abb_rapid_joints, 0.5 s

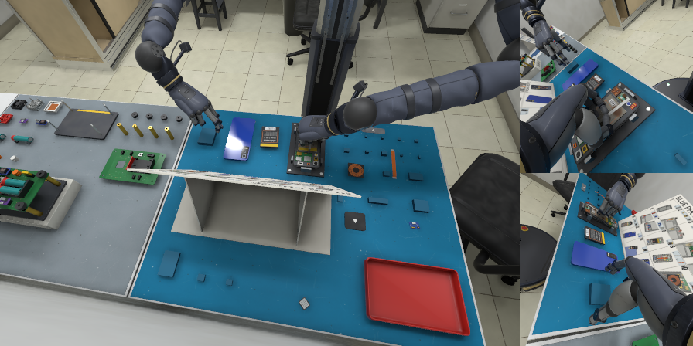R joints -14 49 -3 100 83 -66 -74, 353 -331 63, 0 1 -100, 29 96 1, 94, tips 15 -8 124, 24 101 126, 6 102 125, -10 40 66, -21 39 60. L joints 41 29 -87 95 74 -46 -40, 321 -1 25, -12 2 -99, 14 99 0, 0, tips 18 -38 106, 19 -53 107, 7 -44 67, -10 -40 59, -21 -40 54. Torso joints 843. Base. Camera 804 9 649, -46 -18 -87, -27 96 -5
T_ROB_R: MoveAbsJ [-14.3,48.5,-3.0,99.7,82.7,-66.3,-74.4], vmax, fine, tool0;
T_ROB_R: g_MoveTo 94.5;
T_ROB_R: Set_thumb [14.6,-8.1,124.2];
T_ROB_R: Set_index [23.8,101.0,125.6];
T_ROB_R: Set_middle [6.1,101.7,125.5];
T_ROB_R: Set_ring [-9.8,40.5,66.0];
T_ROB_R: Set_little [-21.5,38.7,59.7];
T_ROB_L: MoveAbsJ [41.0,29.5,-87.2,95.1,74.0,-45.9,-39.8], vmax, fine, tool0;
T_ROB_L: g_MoveTo 0.0;
T_ROB_L: Set_thumb [17.6,-37.8,105.8];
T_ROB_L: Set_index [19.1,-53.0,107.4];
T_ROB_L: Set_middle [6.6,-43.6,66.7];
T_ROB_L: Set_ring [-9.6,-40.0,59.5];
T_ROB_L: Set_little [-21.2,-40.0,53.6];
Set_torso [843.1];
Set_base [0.0,0.0,0.0];

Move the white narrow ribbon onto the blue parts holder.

T_ROB_R: g_MoveTo 94.6;
T_ROB_R: Set_thumb [14.6,-8.7,124.0];
T_ROB_R: Set_index [23.8,101.1,125.8];
T_ROB_R: Set_ring [-9.8,40.5,66.2];
T_ROB_R: Set_little [-21.3,38.7,59.7];
T_ROB_L: MoveAbsJ [41.8,30.2,-86.8,97.3,73.6,-47.1,-37.9], vmax, fine, tool0;
T_ROB_L: Set_thumb [18.3,-39.9,104.6];
T_ROB_L: Set_index [19.4,-50.2,105.7];
T_ROB_L: Set_middle [6.6,-44.4,66.8];
T_ROB_L: Set_ring [-10.1,-41.4,60.4];
T_ROB_L: Set_little [-21.4,-41.0,53.6];
